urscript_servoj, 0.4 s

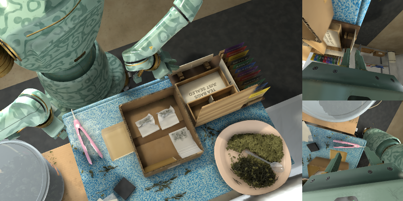R joints 120 64 -78 135 -114 129 -67, 394 -252 214, -6 0 -100, -100 -8 6, 72. L joints 121 23 -116 123 128 -136 36, 481 201 92, 27 61 -74, -91 42 1, 16. Torso joints 139. Base. Camera 795 -219 1147, -25 23 -94, 72 69 -2
servoj([2.1000, 1.1245, -1.3560, 2.3499, -1.9939, 2.2557, -1.1771]) # right
rq_move(87) # right
servoj([2.1173, 0.3981, -2.0252, 2.1516, 2.2332, -2.3795, 0.6238]) # left
rq_move(218) # left
set_torso([0.139])
set_base([0.000, 0.000, 0.0000])

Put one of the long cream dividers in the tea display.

servoj([2.0979, 1.1255, -1.3568, 2.3502, -1.9946, 2.2539, -1.1771]) # right
servoj([2.0481, 0.4063, -2.0225, 2.1244, 2.1879, -2.4003, 0.6366]) # left
set_base([0.000, 0.000, 0.0005])
